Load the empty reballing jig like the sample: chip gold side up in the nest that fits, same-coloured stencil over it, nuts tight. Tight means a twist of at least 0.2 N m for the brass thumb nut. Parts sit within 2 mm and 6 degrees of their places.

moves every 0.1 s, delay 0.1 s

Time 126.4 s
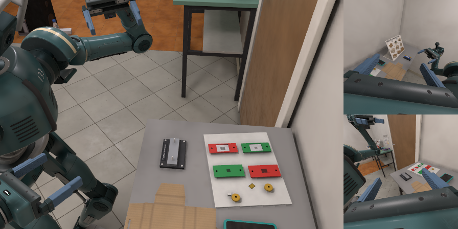C544 R443641351560518578580490441110e385702306 L467602430533524409406505468110e471655508

hold
R500498500 L500498500
R500492500e500492500 L500492500e500492500
R500485500e499484501 L500485500e500485500
R500478500e500478500 L500478500e500478500
R500473500e503474496 L500473500e501473500
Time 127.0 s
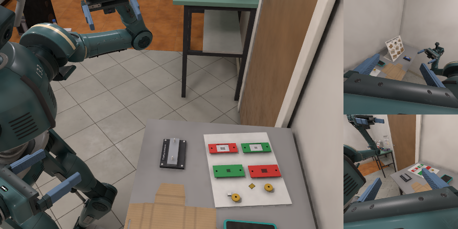C544 R443635351560518578580490441110e386696306 L467596430533524409406506468110e471649507

R500473500e503474496 L500473500e501473500
R500477500e501477499 L500477500e500477500
R500478500e500478500 L500478500e500478500
R500479500e499479501 L500479500e500479500
R500479500e499479501 L500479500e500479500
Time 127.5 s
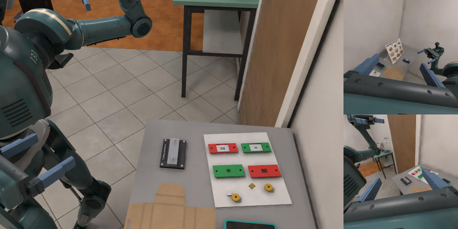C544 R443622351560518578580490441110e386683304 L467583430533524409406505468110e471636507

R500479500e500479500 L500479500e500479500
R500479500e500479500 L500479500e500479500
R500481500e499480502 L500481500e499481500
R500485500e496484506 L500485500e498486500
R500492500e497491505 L500492500
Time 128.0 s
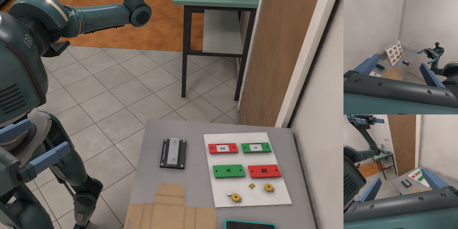C544 R443612351560518578580490441110e386673305 L467573430533524409406505468110e471626508

L500498500
hold
hold
hold
hold
B500499504
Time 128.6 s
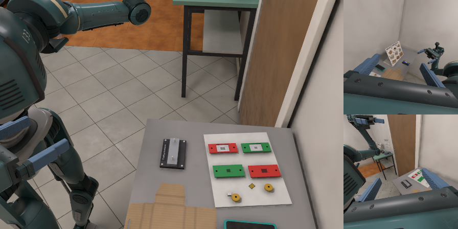C544 R443612351560518578580490441110e385673306 L467572430533524409406505468110e471626508

B501496512
B503492522
B505488533
B506485543
B507482551
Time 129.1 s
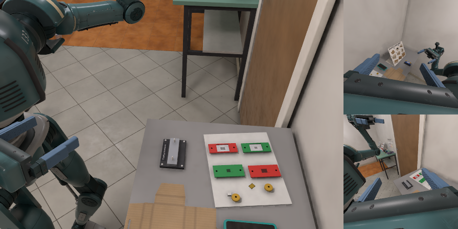C544 R451612352551518584586490450110e396673302 L465572434543524413410505457110e462626511

B508479559
B510477566
B511475572
B511473577
B512472581
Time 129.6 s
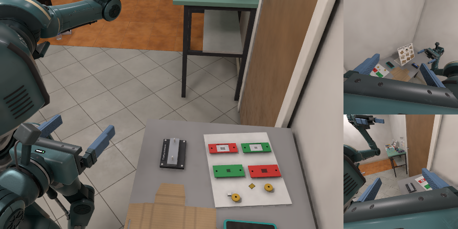C544 R464612357530518594595490471110e424673296 L460572440561524424422505438110e438626514

B512472583
B513472584
B512472583
B512472582
B511473578
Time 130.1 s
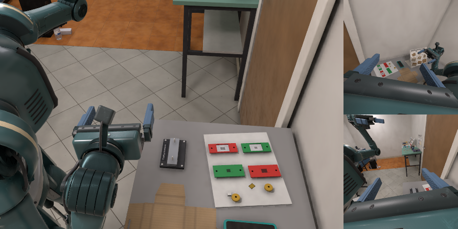C544 R481612370498518598599490504110e460673299 L450572448582524449446506416110e409626512

B511474574
B510476568
B509479562
B507482553
B506484545
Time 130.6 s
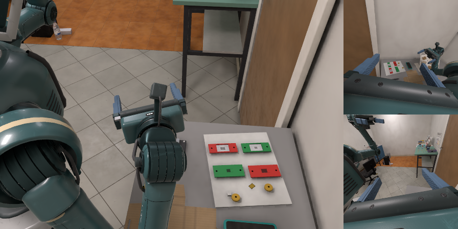C544 R490612381477518596596490524110e487673308 L443572450591524467465505407110e386626503

B505487536
B504491526
B502495515
hold
hold
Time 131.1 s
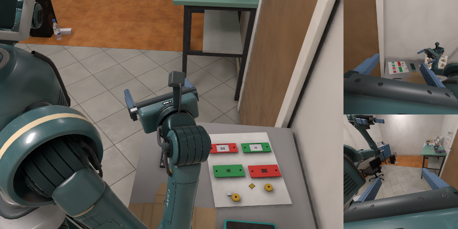C544 R493612386470518594594490532110e496673313 L440572451594524475473505404110e379626498

hold
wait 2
R500499500
R500497501502499501500
R499494503504498502500e499501501
R499490505507496503500e499501501
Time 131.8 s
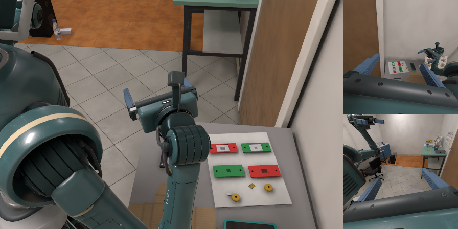C544 R492611386469516594594491533110e496673313 L440572451594524475473505404110e379626499

R500486507509495503500e500500501
R501481508512495505500e500501503
R503478509514495507500e499502504
R506475510517495509500e498503505
R511473511519496510500e498503506
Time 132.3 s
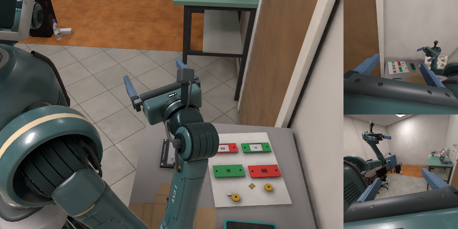C544 R493602390460494592592492539110e496673315 L440572451594524475473505404110e379626499

R517472511519498512500e498503506
R524472511520499515500e498503507
R531474513520502517500e498503507
R539478515519505519500e498503507
R547485518518508522500e498503507
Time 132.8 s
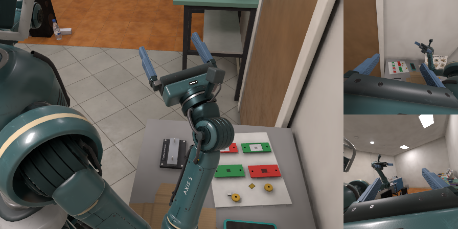C544 R507587398469450581593503537110e495675319 L440572451594524475473505404110e379626498

R554494521515511524500e499503507
R560504525511513525500e501501508
R563515528506515525500e503499508
R564527532501518525500e504498507
R563539534496519526500e507496506
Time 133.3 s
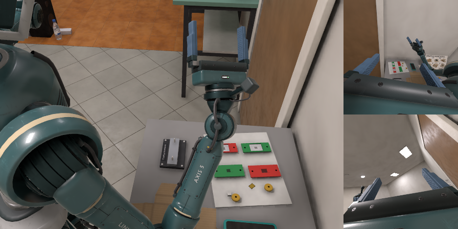C544 R535590410509432573592534520110e496675323 L440572451594524475473505404110e379626498

R560551535491520525500e509494505
R556561534486520523500e511492504
R550569530481520522500e513490503
R544576524477520520500e514489502
R538580516473520518500e514488502
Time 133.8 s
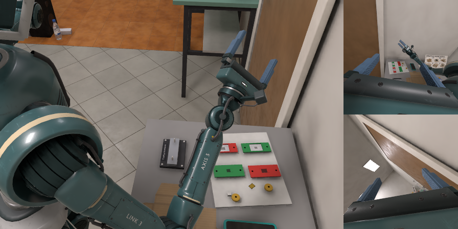C544 R564620426559463572570568477110e501671326 L440572451594524475473505404110e379626498

R533581507471519516500e514487502
R527580498470517515500
R522577488470516514500
R517571481470515513500
R512565475471514511500e510490502
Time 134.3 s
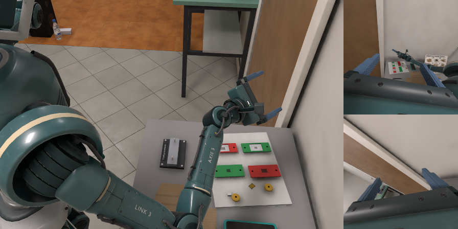C544 R578661426583516554537556426110e507666328 L440572451594524475473505404110e379626498

R509557471472512510500e510489501
R507549468474511509500e509490501
R504540470477510508500e507492502
R502533471480509507500e506494501
R501524474483507505500e504495501
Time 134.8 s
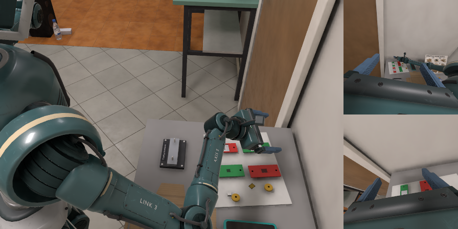C544 R582687410586548520512519403110e511661328 L440572451594524475473506404110e379626498

R500519478486505504500e503496500
R500513484490504503500e502497501
R500508490494503503500
hold
hold
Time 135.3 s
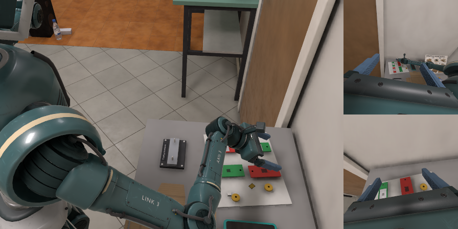C544 R582695401583555504504501400110e512660328 L440572451594524475473505404110e379626498

R499510500500500500460
R499521501500500500460
R499528501500499500460
R500527500500500499461
R500523500
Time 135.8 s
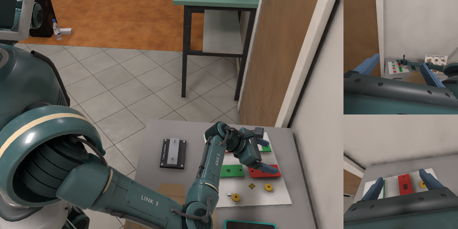C544 R582703401583555504504501400087e510663330 L440572451594524475473505404110e379626498

R500518501500500500500
R500510500
hold
R500501500
hold
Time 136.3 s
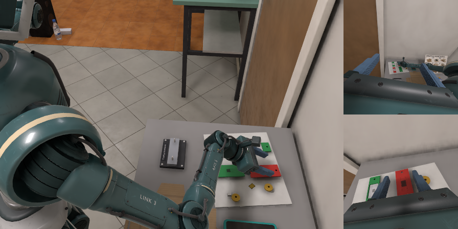C544 R581709401583555504504501400061e509664331 L440572451594524475473505404110e379626498

hold
hold
hold
R499509500499500500500
R499518499498500500500
R499520499498500500500
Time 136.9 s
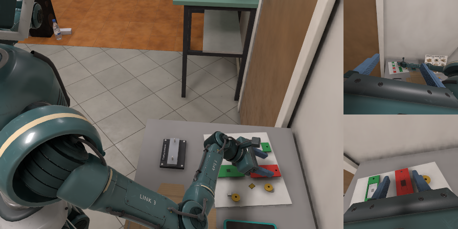C544 R581713401583555503504499400061e508665332 L440572451594524475473505404110e379626498

R500514499
R500508500
R500503500
hold
R500500500500500500473
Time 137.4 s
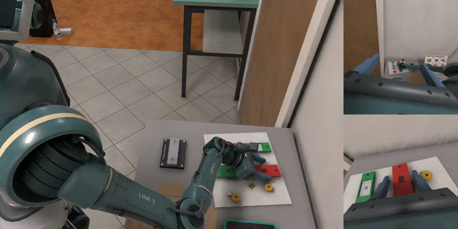C544 R581717401583555503504498400061e507666333 L440572451594524475473505404110e379626498

hold
hold
hold
hold
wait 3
R498488500500498500500
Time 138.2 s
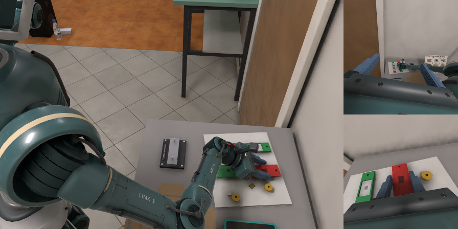C544 R581717401583555503504498400045e507666333 L440572451594524475473505404110e379626498

R495475502500495500500
R489465505500488500500
R480464508500480500500
R465474512500474500500
R452488516501472500500
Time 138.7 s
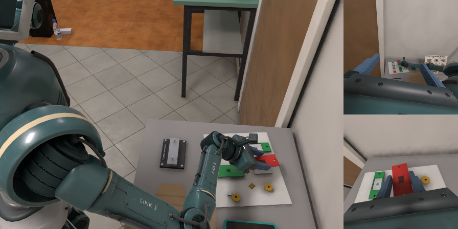C544 R575703404581555520525499403045e511661319 L440572451594524474473505404110e379626498

R445497518501472500500
R444500517500472500500
R444500517500472500500
R443500517501472500500
R442501516501472500500
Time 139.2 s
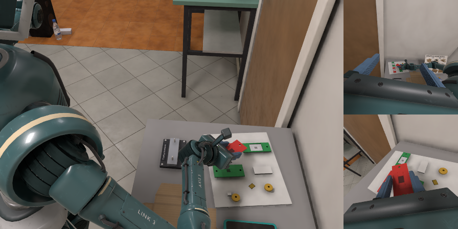C544 R547701413561555557568499427045e510656307 L440572451594524474472505404110e379626498

R442501515501472500500
R442501515500472501500
R443503515500472501500
R448506513500474500500
R454510510500478500500
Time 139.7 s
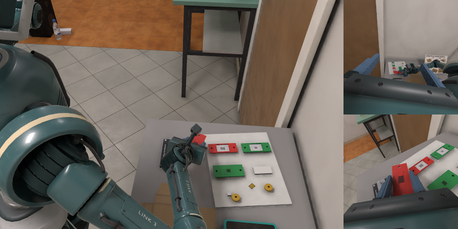C544 R515703421523555580596500473045e512652305 L440572451594524475473505404110e379626498

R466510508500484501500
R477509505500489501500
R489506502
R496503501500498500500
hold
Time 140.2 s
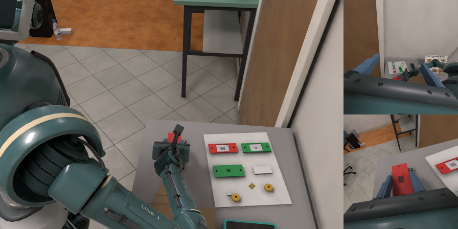C544 R504707424508555583599500490045e513652308 L440572451594524475473505404110e379626498

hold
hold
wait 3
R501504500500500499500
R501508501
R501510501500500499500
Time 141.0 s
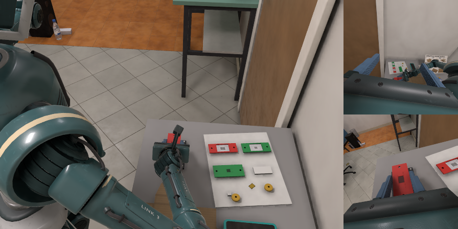C544 R504708424509555583600499490045e512653308 L440572451594524475473505404110e379626498

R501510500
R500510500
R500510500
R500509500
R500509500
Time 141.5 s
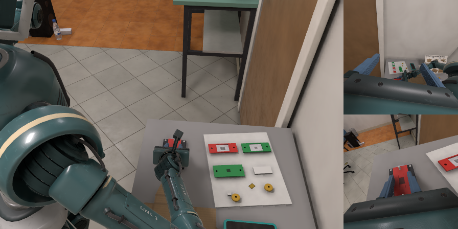C544 R505713424509555583600499490034e511656309 L440572451594524475473505404110e379626498

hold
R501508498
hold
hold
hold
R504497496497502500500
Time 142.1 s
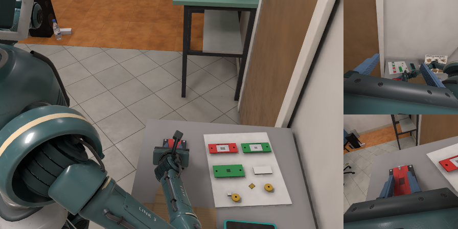C544 R505713425509553584600499490034e510657309 L440572451594524475473506404110e379626498

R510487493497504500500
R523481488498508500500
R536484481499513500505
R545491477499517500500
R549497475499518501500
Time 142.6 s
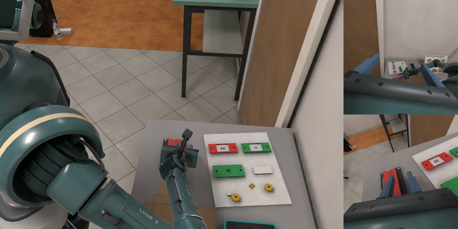C544 R518706417523556579596499473039e511651303 L440572451594524475473506404110e379626498

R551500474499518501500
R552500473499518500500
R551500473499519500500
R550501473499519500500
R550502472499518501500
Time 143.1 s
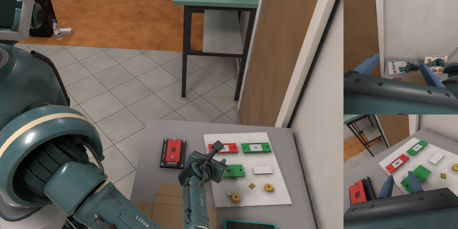C544 R545706403547558567582499443039e510647297 L440572451594524475473505404110e379626498

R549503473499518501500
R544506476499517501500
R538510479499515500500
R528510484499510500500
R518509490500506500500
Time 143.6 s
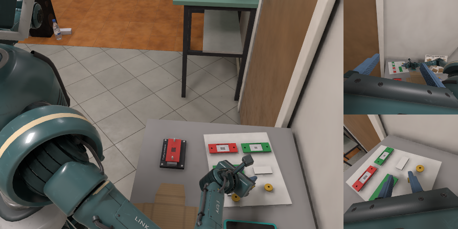C544 R566710391562559551564499423039e510647297 L440572451594524475473505404110e379626498

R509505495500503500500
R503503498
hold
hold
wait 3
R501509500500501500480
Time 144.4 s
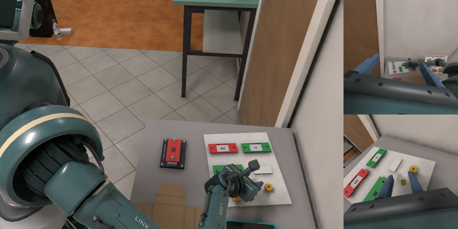C544 R568712389564559549562499421038e510648298 L440572451594524475473505404110e379626498

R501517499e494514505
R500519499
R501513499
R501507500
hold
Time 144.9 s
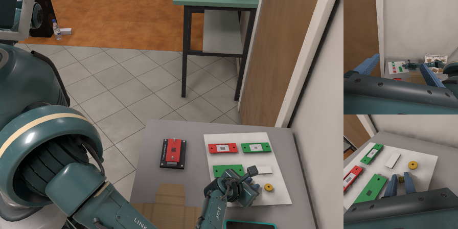C544 R569718389564559549561499421019e508653299 L440572451594524475473505404110e379626498

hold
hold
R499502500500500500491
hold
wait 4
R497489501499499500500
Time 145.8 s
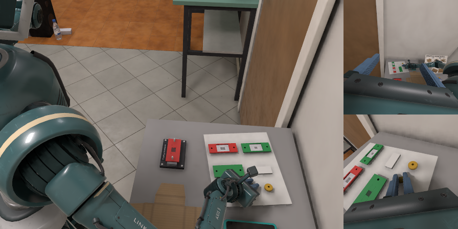C544 R569718389565559549561499421013e508653299 L440572451594524475473505404110e379626498

R494477503499497500500
R485468509500491500500
R472471516500486501500
R459480523500483500500
R451491527500482500500
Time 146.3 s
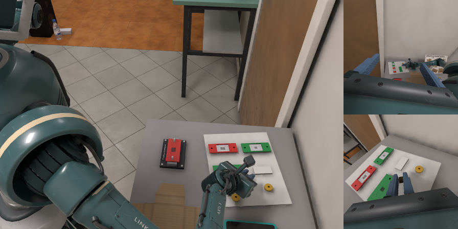C544 R560706394557559557572498430013e511645295 L440572451594524475473506404110e379626498

R447499528500482500500
R447500529501481501500
R446500529501481501500
R447500528500482500500
R446501528500482500500
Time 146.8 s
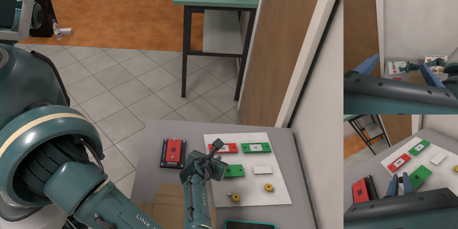C544 R530705410533559574592499460013e512647299 L440572451594524475473505404110e379626498

R448502527500482500500
R452506524500483500500
R459509521500485500500
R469511516500489501500
R479510510500493501500
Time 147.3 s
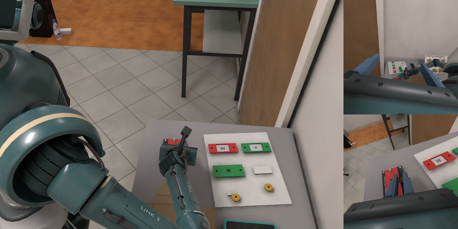C544 R509708422512559580599499486013e513652309 L440572451594524475473505404110e379626498

R489506505
hold
hold
hold
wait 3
R500503500
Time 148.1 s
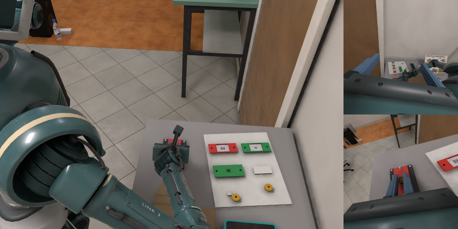C544 R505710424509559580599500490013e513653310 L440572451594524475473505404110e379626498

R501506500501499499500
R501507500
R500506500
R500504500
hold
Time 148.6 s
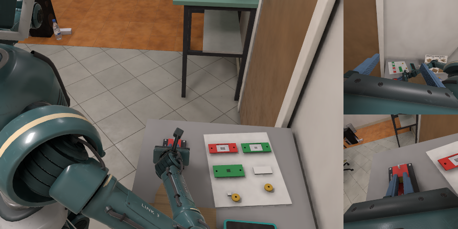C544 R505713424508559581600499491013e512654310 L440572451594524475473505404110e379626498

hold
R500501500500500500506
hold
hold
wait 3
R503492500499502501500
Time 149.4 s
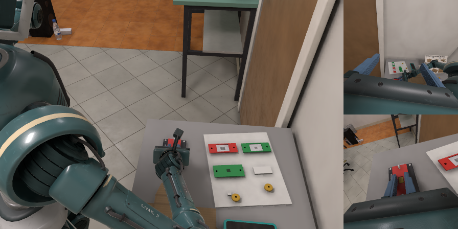C544 R505713424508558581600499491019e512654310 L440572451594524475473505404110e379626498

R507483501499505501500
R515480503500513500500
R522486503500521500534e489517501
R527492503500525500500
R530495503500526500500
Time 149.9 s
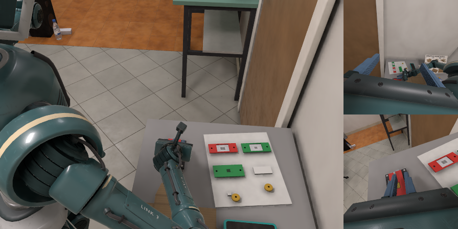C544 R512706425525559577595499469025e510658311 L440572451594524475473506404110e379626499

R531498503500526500500
R530500503500526500500
R529500502499526500500
R529500501499526500500
R529500501500526499500
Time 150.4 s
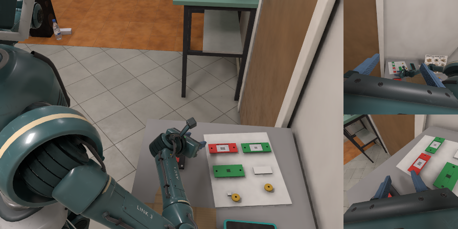C544 R527705426557560557571499429053e505668322 L440572451594524475473505404110e379626499

R528501501500526499500
R528502501500526500500
R527504501499526500500
R526507500499526500500
R524508500500525500500
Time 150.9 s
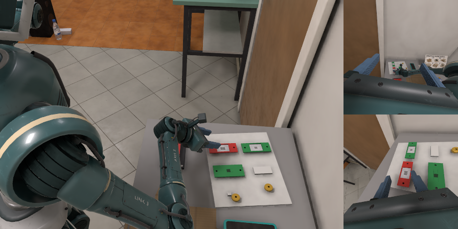C544 R542707426577559524531498405053e500673340 L440572451594524475473505404110e379626499

R520509500500521501500
R515508500500515501500
R508505500500508500500
R503502500
hold
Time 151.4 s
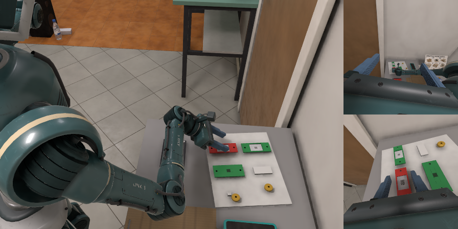C544 R550710426580560502503498400053e497673350 L440572451594524475473506404110e379626499

hold
R500500501
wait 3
R499508500
R499515500
R499516500
